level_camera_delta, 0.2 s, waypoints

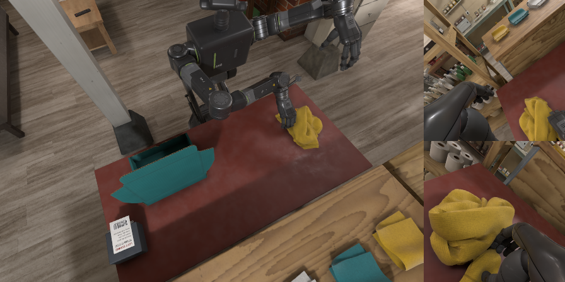R 327 911 609, 1 100 -2, 44 -2 -90, 41, tips 15 19 124, 21 75 125, 4 75 125, -12 75 122, -28 78 109. L 411 551 637, 0 100 0, -44 0 90, 96, tips 15 12 123, 21 -106 124, 4 -106 125, -13 -107 122, -28 -104 102. Base. Camera 932, -4 88 48, 100 5 0

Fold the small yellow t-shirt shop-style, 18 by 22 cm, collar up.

R499506501502499501489t500505500i500496500m500493500r500492500l500493500 L500500499500500500500 B500501500
